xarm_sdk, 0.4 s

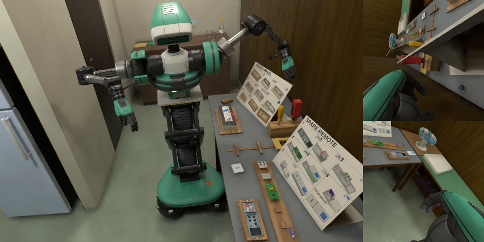R 412 -252 316, 1 0 -100, 91 41 1, 66, tips 16 6 125, 23 87 126, 6 87 126, -10 40 66, -21 39 60. L -17 734 228, 27 48 -83, -83 55 4, 19, tips 15 -23 124, 15 -70 125, 7 -44 74, -10 -40 66, -21 -39 59. Base. Camera 1434 -18 993, -83 1 -56, 8 99 -10
right.set_servo_cartesian([411.9, -252.1, 316.4, 179.7, 0.2, 114.3])
right.set_gripper_position(585)
right.move_thumb(15.7, 5.8, 124.6)
right.move_index(23.4, 87.0, 125.7)
right.move_middle(6.5, 86.8, 125.7)
right.move_ring(-9.7, 40.4, 65.8)
right.move_little(-21.2, 39.0, 59.5)
left.set_servo_cartesian([-17.2, 734.1, 227.7, 177.0, 33.3, -125.3])
left.set_gripper_position(167)
left.move_thumb(14.8, -23.2, 124.0)
left.move_index(15.4, -70.4, 125.4)
left.move_middle(6.5, -43.6, 73.7)
left.move_ring(-9.8, -40.3, 66.0)
left.move_little(-21.1, -39.3, 59.4)
base.move(0.0, 0.0, 0.0)

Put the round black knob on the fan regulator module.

right.set_gripper_position(588)
right.move_thumb(16.2, 5.9, 124.6)
right.move_index(23.3, 87.4, 125.7)
right.move_middle(6.4, 87.0, 125.7)
right.move_ring(-9.8, 40.3, 65.5)
right.move_little(-21.0, 39.0, 59.6)
left.set_servo_cartesian([-0.4, 735.3, 161.9, 172.7, 35.2, -133.8])
left.set_gripper_position(170)
left.move_thumb(15.0, -23.2, 124.5)
left.move_index(15.1, -69.9, 125.4)
left.move_middle(6.5, -43.7, 73.6)
left.move_ring(-9.9, -40.1, 65.9)
left.move_little(-21.6, -39.2, 59.3)
base.move(-0.1, 0.2, 0.0)
